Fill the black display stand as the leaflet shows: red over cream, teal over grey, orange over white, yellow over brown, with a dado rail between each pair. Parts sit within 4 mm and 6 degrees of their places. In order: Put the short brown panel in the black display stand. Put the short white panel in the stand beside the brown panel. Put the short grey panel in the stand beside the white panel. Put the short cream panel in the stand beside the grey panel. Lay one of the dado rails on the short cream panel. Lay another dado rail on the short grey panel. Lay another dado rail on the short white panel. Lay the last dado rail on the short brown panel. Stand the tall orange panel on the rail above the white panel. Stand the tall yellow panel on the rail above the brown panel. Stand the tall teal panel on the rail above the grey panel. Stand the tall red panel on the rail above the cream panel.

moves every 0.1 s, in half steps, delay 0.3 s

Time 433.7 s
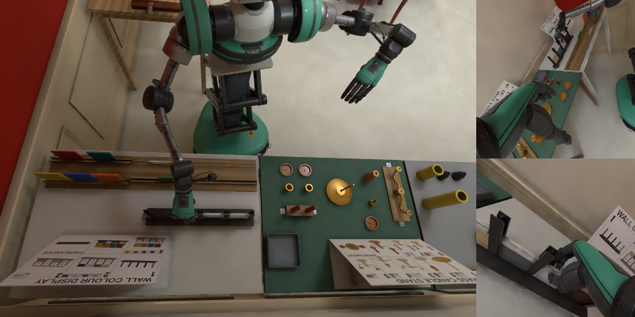C568 R482751288505599490503490401010t515534624i524559625m506559625r490543556l478542551e443720393 L629692402500600500563500578090t515506625i521401625m504401625r488400622l472400605e650691487

Rt500491500i500510500m500511500r500497503l500500503
R497496501i500509500r500498506l501498506
R497474501t500495501i500506501r500499504
R495448502r500500503l500498508
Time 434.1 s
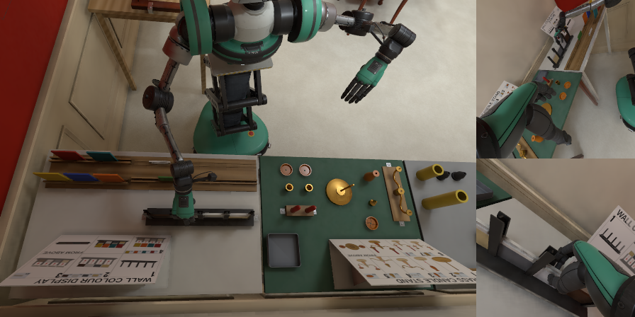C568 R482751288505599490503490401016t515530624i524562625m506562625r490542556l478542551e443720393 L629692402500600500563500578090t515506625i521401625m504401625r488400622l472400605e650691487

R488424515r500500502l500498507
R480424535r500500502l500500503
R460458566504500501500r500500502l500501499e438488539
R446504593507500503500r500500502l500500499
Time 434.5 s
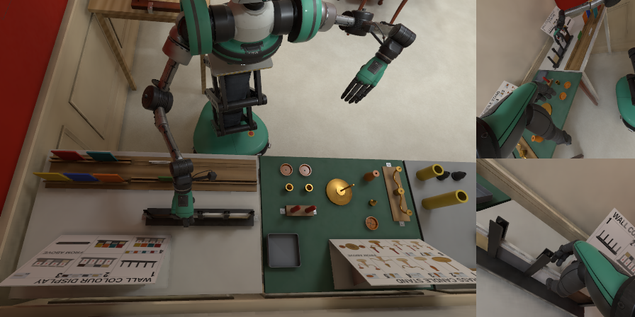C568 R481746288505599490502490401034t515522624i524571626m506571625r490540562l479539558e443719392 L629692401500600500563500578090t515506625i521401625m504401625r488400622l472400605e650691487

R436532606507500503500r500500502l500500499
R436540608507500503500
R435542610507500503500r500500501
R437542611507500503500
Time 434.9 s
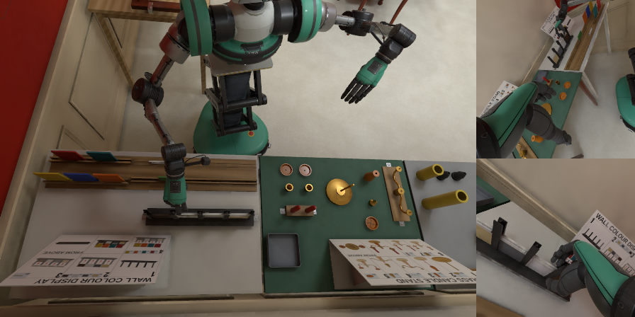C568 R474738300504600491502491400034t515522625i524571626m506571625r490540564l478539560e431717400 L629692401500600500563500578090t515506625i521401625m504401625r488400622l472400605e650691487

R437542611507500503500l501500500e465498620
R436544608507500503500
R441546600507500503500
R448546585507500503500
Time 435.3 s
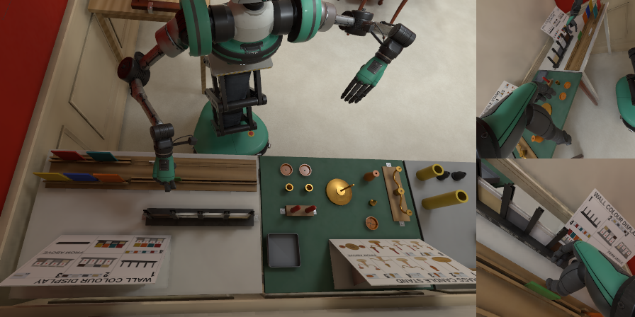C568 R460746323502600495502495400034t515522625i524571626m506571625r490540566l478539560e417714422 L628692401500600500563500578090t515506625i521401625m504401625r488400622l472400605e650691487

R467548554 L500500500
R484548526
R495532507
R499514502
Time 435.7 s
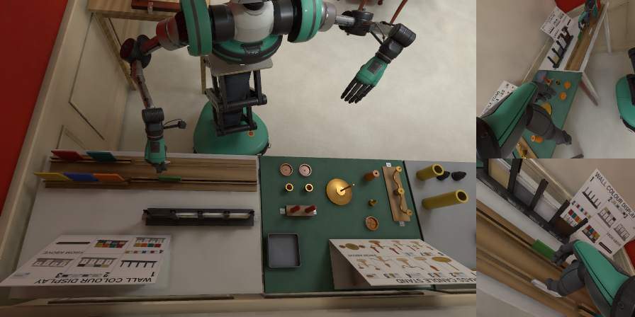C568 R448755343501600499502499400034t515522625i524571626m506571625r490540566l479539560e416716446 L629692402500600500563500578090t515506625i521401625m504401625r488400622l472400605e650691487

hold
hold
R497514501t500504500i500496500m500498501
R496530500499500502500t500506500i500494500m500496501
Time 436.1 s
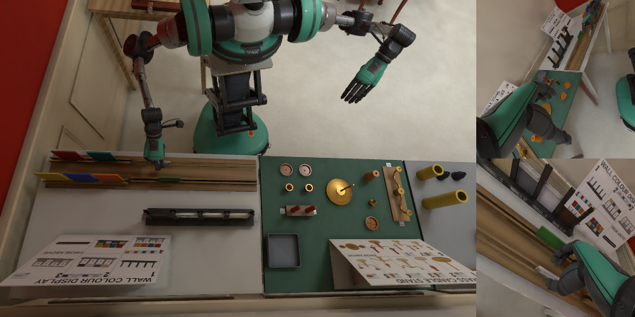C568 R446761346501600500502500400034t515522625i524571626m506571625r490540566l479539560e418717450 L629692401500600500563500578090t515506625i521401625m504401625r488400622l472400605e650691487

R496538499t500506500i500494500
R498534499t500506500i500494500m500494500
R500520500t500505500i500494500m500494500
Rt500505500i500494500m500494500
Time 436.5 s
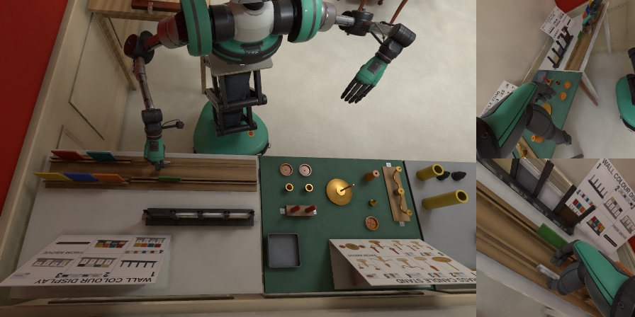C568 R446764346500600500502500400028t515525625i524568626m506570626r490540566l479539560e418717451 L629692402500600500563500578090t515506625i521401625m504401625r488400622l472400605e650691487

Ri500493500m500494500
Rt500500499i500498499m500494499
Rt500502499i500497499m500499499
Rt501509498i499494498m500496498r500500499l500500499
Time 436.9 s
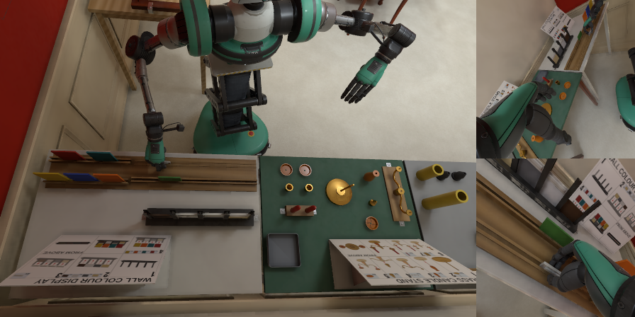C568 R446769346500600500502500400016t515531625i524561626m506563626r490540566l479539560e419718451 L629692402500600500563500578090t515506625i521401625m504401625r488400622l472400605e650691487

Rt501512497i499493498m500496498r500500497l500500497
Rt501512497i499493498m500495498
Rt501511497i498492498m500494498r500500497l501500497
Rt501512496i498491497m500493497r500500497l501501497
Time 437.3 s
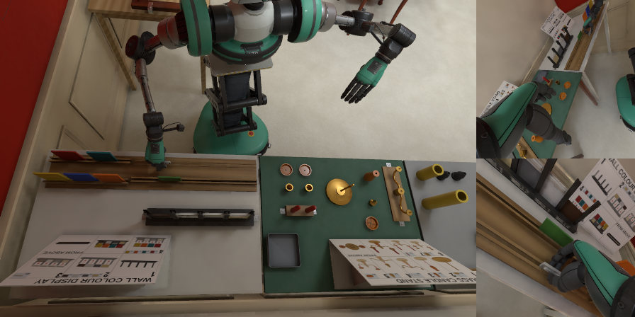C568 R446769346500600500502500400011t515533624i524558626m506559625r490540566l479539560e419719451 L629692402500600500563500578090t515506625i521401625m504401625r488400622l472400605e650691487

R499498502t501513496
R499480502t501514495i498490496m500492496r500500497l500500498
R500456500t501515495m499491496l500500498
R501426498
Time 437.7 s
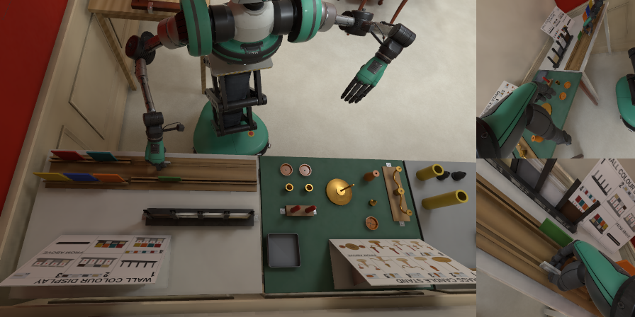C568 R446769346500600500502500400009t515535624i524558626m506559625r490540562l479539556e419718451 L629692402500600500563500578090t515506625i521401625m504401625r488400622l472400605e650691487

R504410491t502517495r500501498l500501498e479478475
R509416459e475476441
R516432423498500499500e476474405
R520448396496500499500t503517494m500493497r499501499l500501499
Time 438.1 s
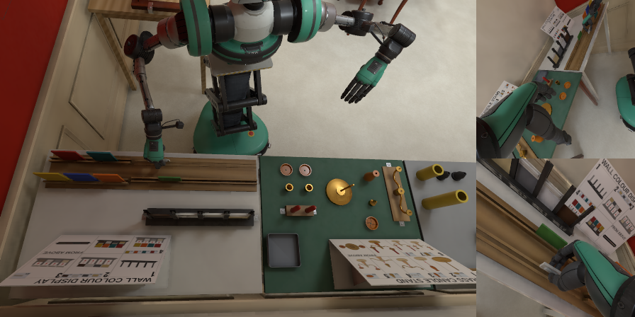C568 R446761346500600500501500400008t514535624i523557625m506558625r490540559l479540553e418717450 L628692402500600500563500578090t515506625i521401625m504401625r488400622l472400605e650691487

R521454388496500500500
R519456387496500500500
R518456391494502500500r500501499
R517456393e532490403
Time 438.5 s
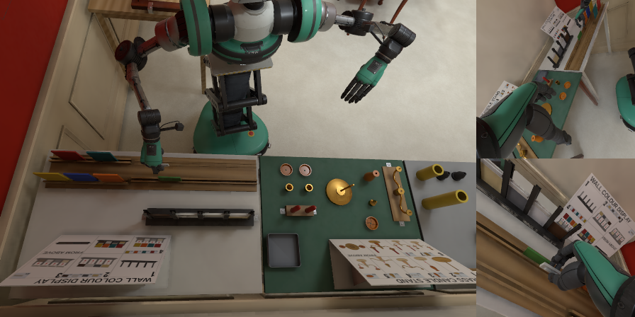C568 R449746333500600499502499400008t514535625i523557625m506558625r490541557l478541552e413712434 L628692402500600500563500578090t515506625i521401625m504401625r488400622l472400605e650691487

R520458392494500500500
R521462394494500500500
R520466401494500500500
R518482425
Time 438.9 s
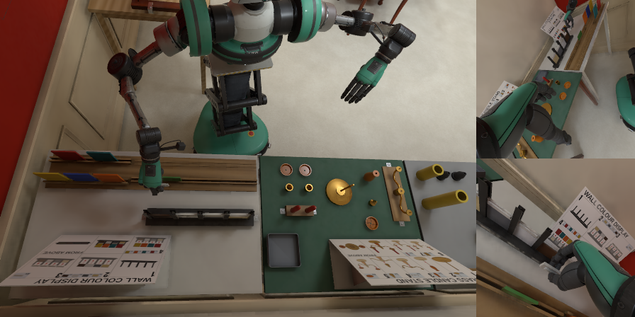C568 R452738310499600497501497400008t515535624i523557625m506558625r490542556l478542551e415705411 L629692402500600499563500578090t515506625i521401625m504401625r488400622l472400605e650691487

R513502454
R508512479
hold
hold
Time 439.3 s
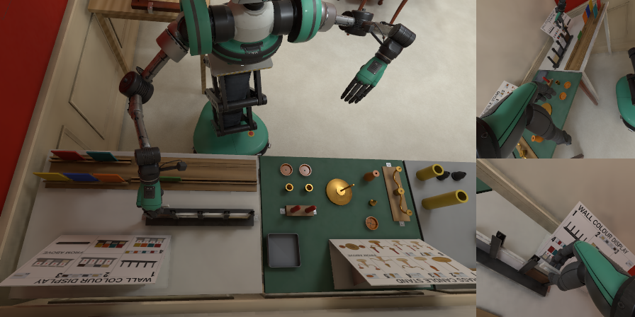C568 R456731290500600494501494400008t515535624i523557625m506558625r490542556l478542551e427706395 L629692401500600500563500578090t515506625i521401625m504401625r488400622l472400605e650691487

R500500500498500499500
hold
hold
R501502498502502501500
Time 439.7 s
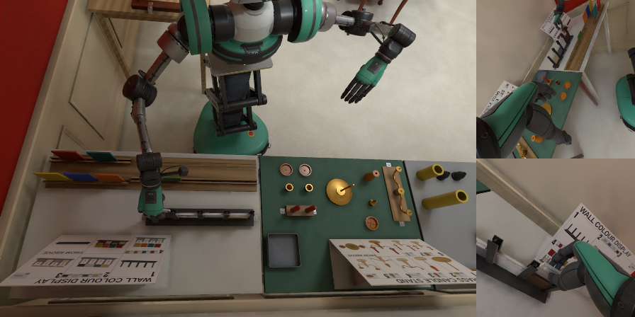C568 R457732288499600493501493400008t515535624i523557625m506558625r490542556l478542551e429707393 L628692402500600500563500578090t515506625i521401625m504401625r488400622l472400605e650691487

R501504496506506502500
R501506496506506502500
R501510498
R500516500
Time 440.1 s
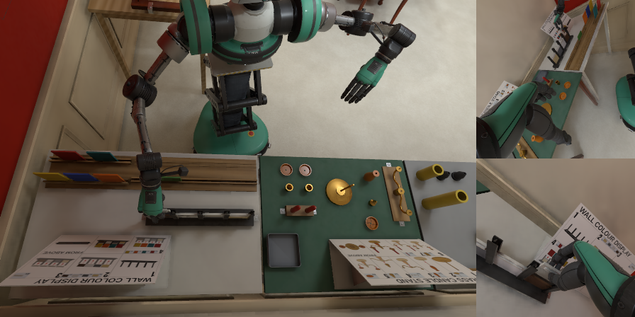C568 R457733287500600493501493400008t515535624i523557625m506558625r490542556l478542551e430707393 L629692402500600500563500578090t515506625i521401625m504401625r488400622l472400605e650691487

R500518500
R500518500
R502516501
R502510501
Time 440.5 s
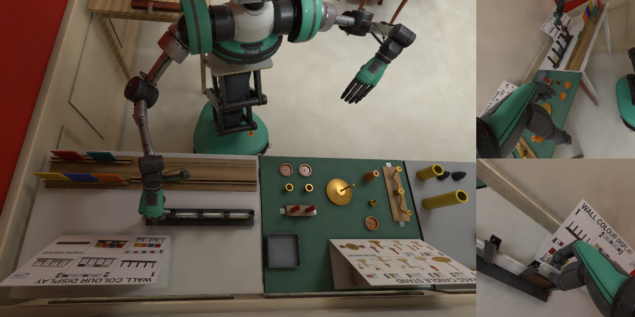C568 R457735287498600496498496400008t515535624i523557625m506558625r490542556l478542551e431707392 L629692401500600500563500578090t515506625i521401625m504401625r488400622l472400605e650691487

R500504500
hold
hold
R500508500
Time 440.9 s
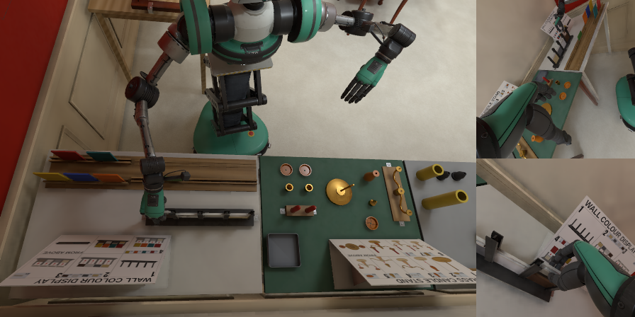C568 R457738287499600496498496400008t515535624i523557625m506558625r490542556l478542551e431708392 L629692402500600500563500578090t515506625i521401625m504401625r488400622l472400605e650691487

R499516502
R499524502
R498526499
R500528500
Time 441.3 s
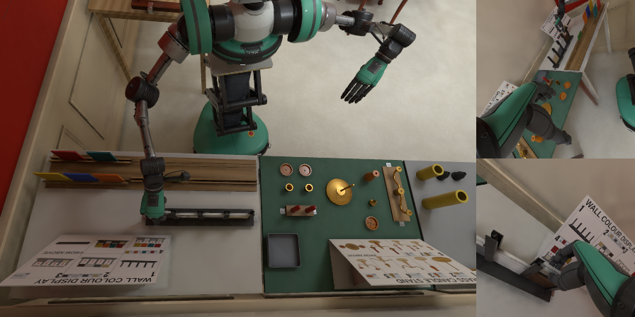C568 R457739287498600496498496400008t515535624i523557625m506558625r490542556l478542551e431709392 L629692402500600500563500578090t515506625i521401625m504401625r488400622l472400605e650691487

R500528500
R500530500
R500530500
R500524500
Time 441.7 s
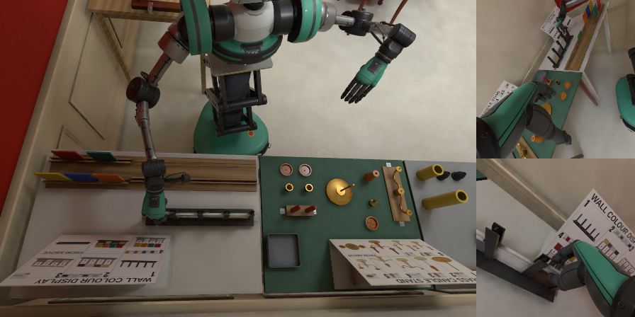C568 R457745287499600496498496400008t515535624i523557625m506558625r490542556l478542551e432710393 L629692402500600500563500578090t515506625i521401625m504401625r488400622l472400605e650691487

R500518500
hold
hold
hold
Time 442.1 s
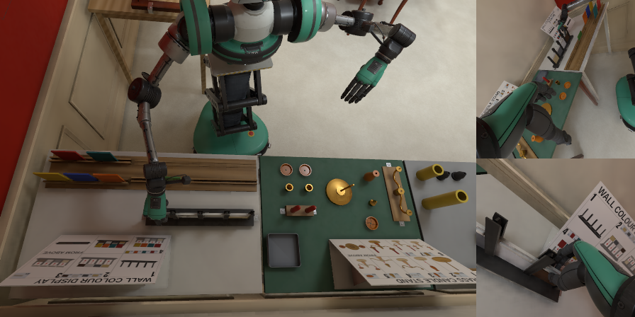C568 R457750287499600496498496400008t515535624i523557625m506558625r490542556l478542551e432712394 L629692402500600500563500578090t515506625i521401625m504401625r488400622l472400605e650691487

Rt502513496i499493498m500495498r500501500
R500498500t501505498i500498499m500498499
Rt500499500i500501500m500501500r500499500
Rt500499500m500501500r500499500
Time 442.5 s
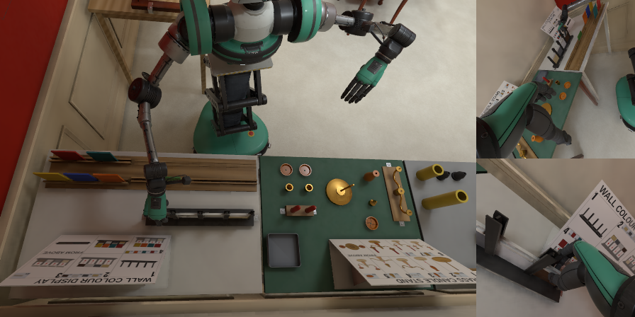C568 R457751287499600496498496400008t515535624i523557625m506558625r490542556l478542551e433712394 L629692402500600500563500578090t515506625i521401625m504401625r488400622l472400605e650691487

Rt500498500i500502500m500502500
Rt500498500i500502500m500502500
Rt500495500i500506500m500506500r500500501l500499501
R499496502t500491500i500511500m500511500r500498503l500499504
R499478502m500508500r500499506l500499503
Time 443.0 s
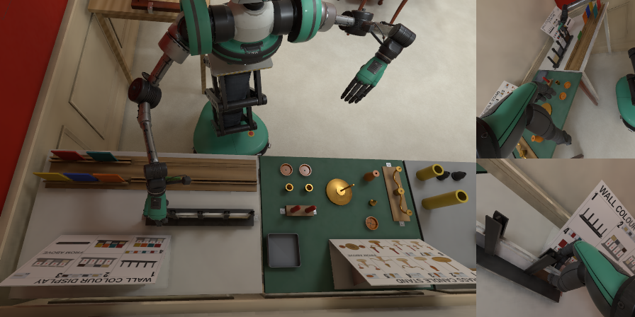C568 R457751287499600496498496400013t514532625i524559626m506560625r490542556l478542551e433712394 L629692402500600500563500578090t515506625i521401625m504401625r488400622l472400605e650691487

R496456505m500505500l501499506
R487432517r500500503
R475424533r500500502l501499504
R456436554t501500500r500500502
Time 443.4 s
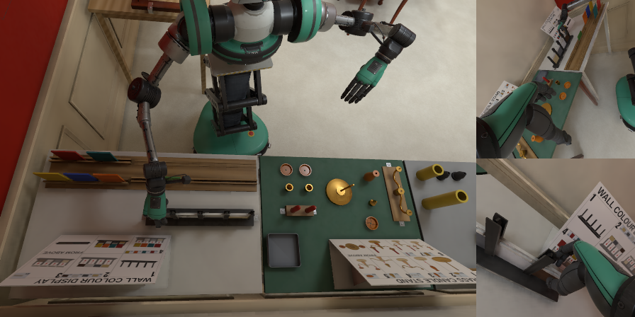C568 R457748287498600495498495400031t514524625i524570626m506570625r490540561l478540555e432712394 L629692401500600500563500578090t515506625i521401625m504401625r488400622l472400605e650691487

R443458572503498499500r500500502
R434480584504496500500r500500502
R434492590505496498500e440478586
R433500592505496498500e461506592
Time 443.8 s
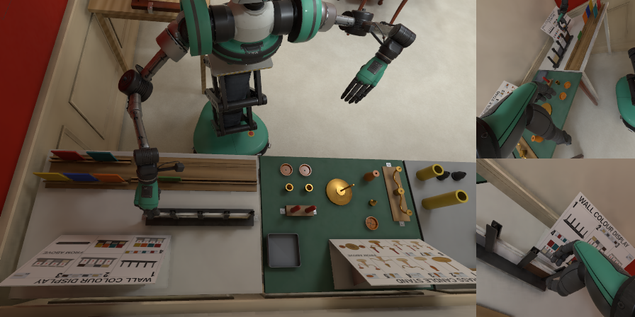C568 R450735295498600495498495400033t515523624i524571626m506571625r490540564l479539559e425707398 L629692401500600500563500578090t515506625i521401625m504401625r488400622l472400605e650691487

R429504593504496500500e482528594
R429502591504496500500e495536588
R431502585506498500500
R445504567
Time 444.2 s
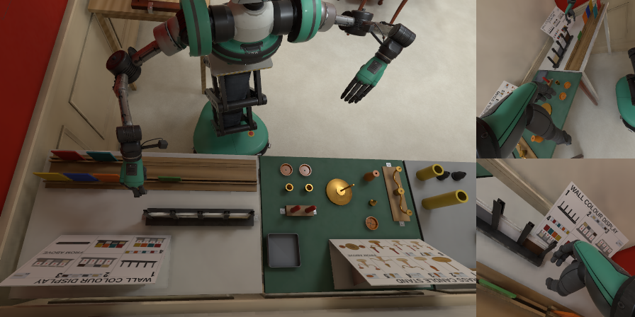C568 R436733314500600497501497400033t515523624i524571626m506571625r490540566l479539559e413704416 L628692402500600500563500578090t515506625i521401625m504401625r488400622l472400605e650691487

R461502545504498500500
R479502526
hold
hold
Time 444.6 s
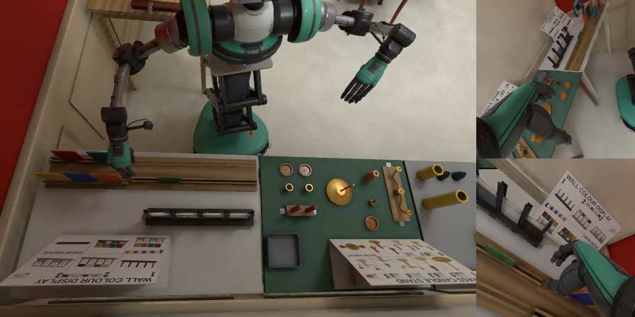C568 R424734329500600499502499400033t515523624i524571626m506571625r490540566l479539559e413711432 L628692402500600500563500578090t515506625i521401625m504401625r488400622l472400605e650691487

hold
B501497500
B502486500
B504472500
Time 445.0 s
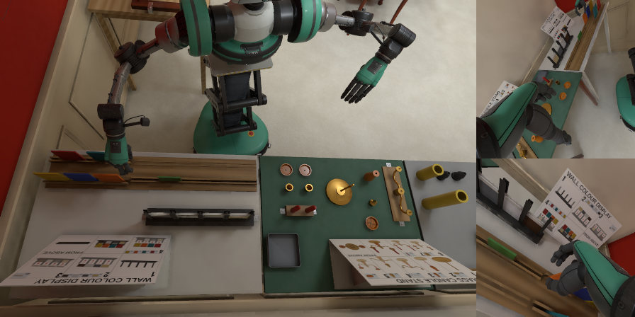C568 R423734331500600500503500400033t515523624i524571626m506571625r490540566l479539559e413712435 L629692402500600500563500578090t515506625i521401625m504401625r488400622l472400605e650691487

B506460500
B507455499
B506456499
B505466500
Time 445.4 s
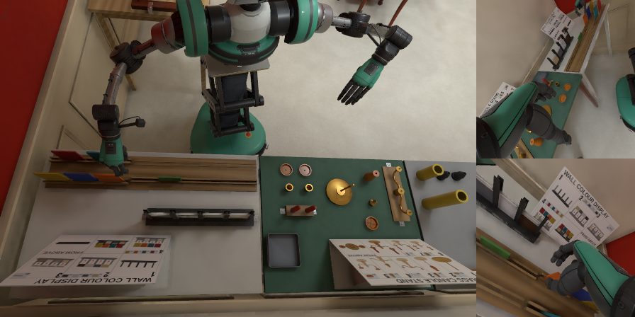C568 R417733329499600500503500400033t515523624i524571626m506571625r490540566l479539559e408712432 L623692399499600499563501578090t515506625i521401625m504401625r488400622l472400605e645691485

B503482500
hold
hold
hold
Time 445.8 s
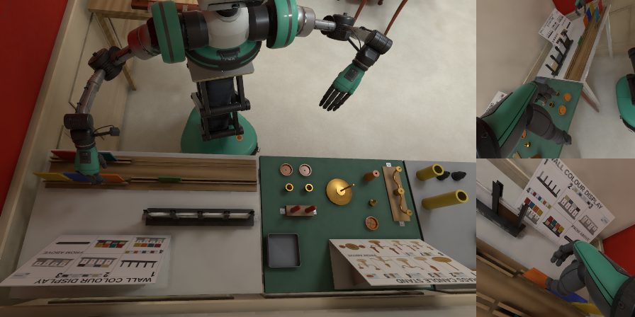C568 R399735321501600500503500400033t515523624i524571626m506571625r490540566l479539559e392712425 L605691391501600500563500578090t515506625i521401625m504401625r488400622l472400605e629691478

hold
hold
hold
hold
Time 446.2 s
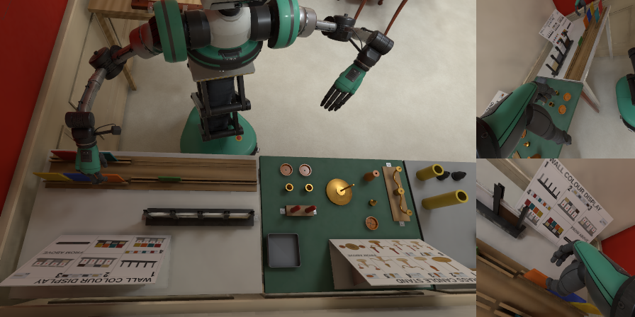C568 R401733322500600500503500400033t515523624i524571626m506571625r490540566l479539559e391712425 L607692392500600499563501578090t515506625i521401625m504401625r488400622l472400605e628691477

hold
hold
hold
R495512502
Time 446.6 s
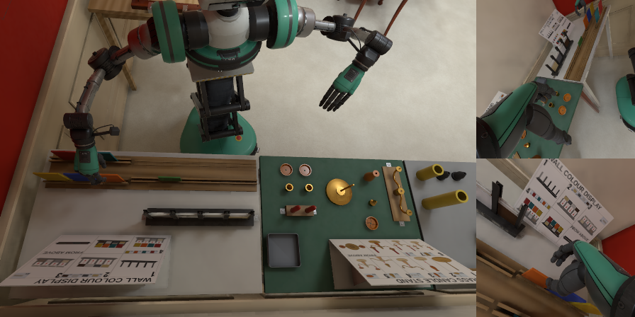C568 R400734322500600500503500400033t515523624i524571626m506571625r490540566l479539559e391712425 L606692392500600500563500578090t515506625i521401625m504401625r488400622l472400605e628691477

R492522505500502500500
R491526507
R492522505
R494514504
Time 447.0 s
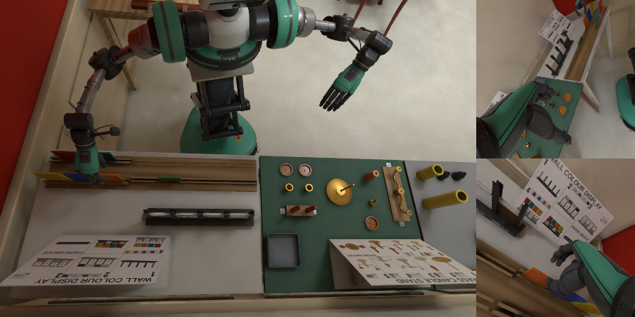C568 R400735322500600500502500400033t515523624i524571626m506571625r490540566l479539559e391712425 L606692391500600500563500578090t515506625i521401625m504401625r488400622l472400605e628691477

hold
hold
hold
Re510514495
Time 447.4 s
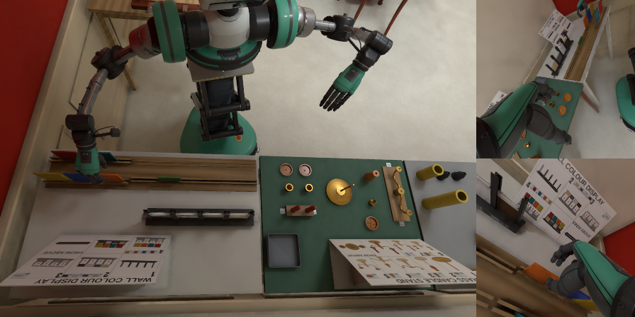C568 R398739323500600500502500400033t515523624i524571626m506571625r490540566l479539559e393714427 L606692392500600500563500578090t515506625i521401625m504401625r488400622l472400605e628691477

Re530540488
Re549558478
R500500500e558562471
Re563556468
Re565552465
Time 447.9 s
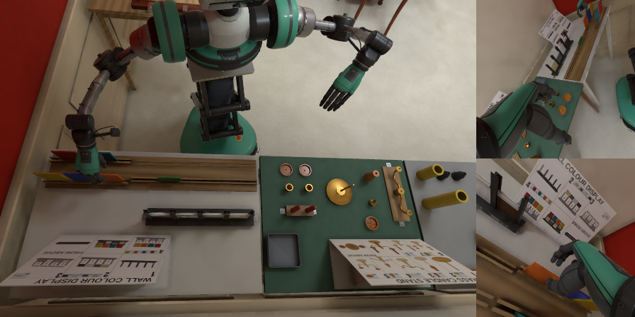C568 R398739323500600500502500400033t515523624i524571626m506571625r490540566l479539559e395718426 L606692392500600500563500578090t515506625i521401625m504401625r488400622l472400605e628691477

Re568544462
R502502501e564538460
Re542520475
hold
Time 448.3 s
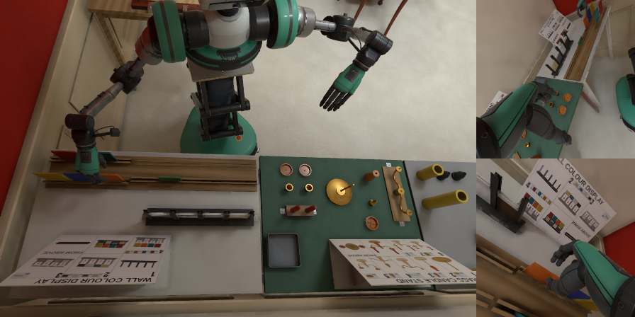C568 R398739323500600500502500400033t515523624i524571626m506571625r490540566l479539559e408729420 L606692392500600499563500578090t515506625i521401625m504401625r488400622l472400605e628691477

hold
hold
R499516497t500504500i500495500m500496500
R498532495502502501500t500505500i500494500m500495500
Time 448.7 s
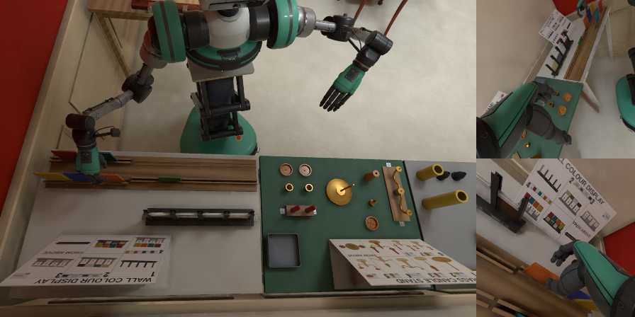C568 R399739323500600500502500400033t515523624i524571626m506571625r490540566l479539559e417734415 L607692391500600500563500578090t515506625i521401625m504401625r488400622l472400605e628691477

R497542497t500505500i500494500m500495500
R498540499t500505500i500494500m500495500
R500538500t500504500i500494500m500495500
R500532500t500504500i500494500m500495500
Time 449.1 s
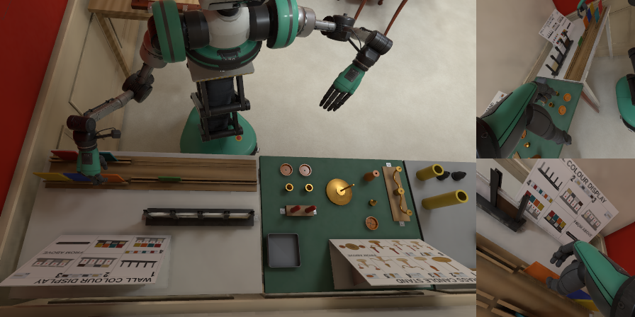C568 R398742322500600500502500400026t515526624i524567626m506568625r490540566l479539559e417735415 L607692392500600500563500578090t515506625i521401625m504401625r488400622l472400605e628691477

R500520500t500505500i500494500m500495500
Rt500505500i500494500m500495500
Rt499505500i500493500m500495500
Rt499505500i500494500m500495500
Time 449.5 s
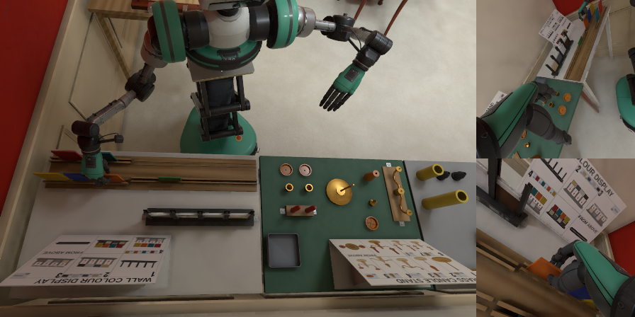C568 R398750322500600501501501400014t515531625i524560626m506562625r490540566l479539559e419736418 L606692392500600500563500578090t515506625i521401625m504401625r488400622l472400605e628691477

Rt500501500i499498499m500495500
Rt500502499i499497499m500497500
Rt501509497i498493498m500498499l500500499
Rt501516495i498491497m499496497r500500497l500500498
